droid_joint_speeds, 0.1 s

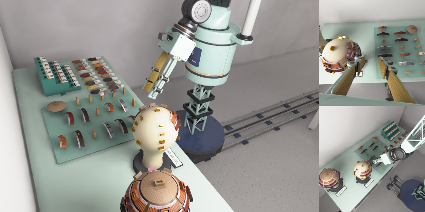R joints -39 38 133 52 -22 -4, 625 359 270, 49 1 -87, -15 -98 -10, 52. Torso joints 227. Camera 1041 1067 788, -44 -68 -59, -87 50 8

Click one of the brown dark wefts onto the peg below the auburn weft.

[0.52, 0.09, -0.21, -0.44, 0.51, -0.14, 0.71, 0.000]
